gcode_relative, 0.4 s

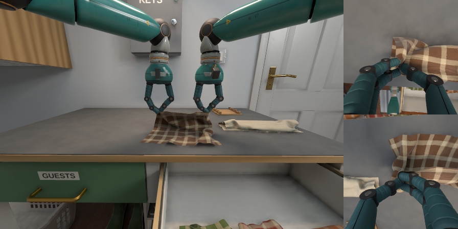R 611 -124 269, 1 -2 -100, 0 100 -2, 0, tips 0 -4 142, 12 4 144, -12 5 144. L 614 45 269, 1 3 -100, 0 -100 -3, 0, tips 0 7 142, 12 -8 145, -12 -5 144. Base. Head 0 15. Camera 192 0 363, 97 0 -26, 0 -100 0

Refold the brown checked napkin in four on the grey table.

T1 G91 G1 X-29.0 Y0.7 Z-11.6 A-2.8 B0.2 C0.0 S0.0
T1 M100 (thumb) 0.0 1.2 -0.4
T2 G91 G1 X-24.4 Y-0.4 Z-14.0 A3.2 B0.3 C0.0 S0.1
